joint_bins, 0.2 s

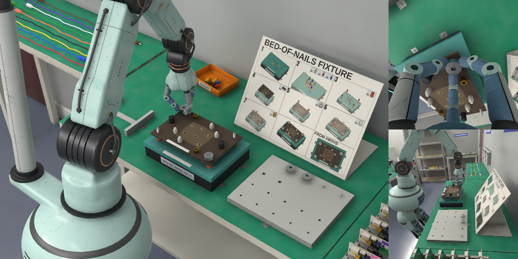R joints -13 24 114 -3 35 72, 419 104 911, 0 0 -100, 56 -83 0, 22, tips 0 -19 146, 17 9 147, -16 10 146. Torso joints 281. Base. Camera -673 -949 2081, 56 52 -64, 65 -76 -5

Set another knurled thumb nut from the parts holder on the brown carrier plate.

128 128 129 129 127 220 14 128 128 128 128 129 127 128 128 128 128 128 128 128
